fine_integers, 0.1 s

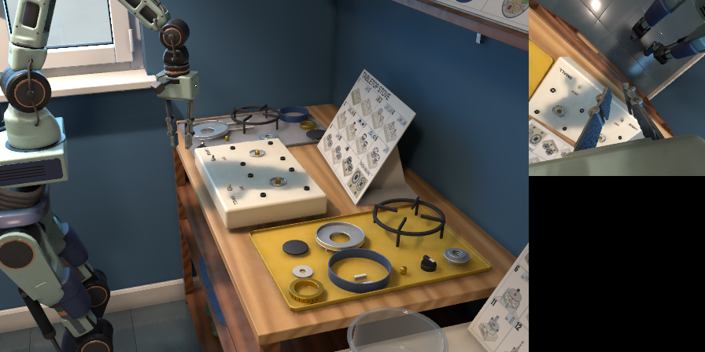R 399 -86 1033, -1 -1 -100, -85 52 0, 27. Base. Camera 172 -1599 1667, 26 86 -44, 96 -29 -1
39926,-8599,103280,15266,-27289,42,2685,0,0,0

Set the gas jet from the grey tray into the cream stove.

43612,-4935,101680,17799,-25923,42,2687,-1,0,0
